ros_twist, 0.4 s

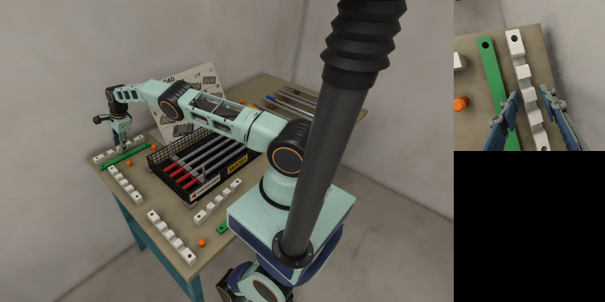R 792 169 39, 26 14 -96, 96 2 26, 41. Base. Camera -178 425 752, 54 -53 -65, -70 -71 -1

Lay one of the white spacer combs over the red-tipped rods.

twist: {linear: {x: 0.001, y: -0.002, z: -0.014}, angular: {x: 0.00, y: 0.00, z: 0.00}}
gripper: {position: 0.041}
cmd_vel: {linear: {x: 0.000, y: 0.000}, angular: {z: 0.000}}
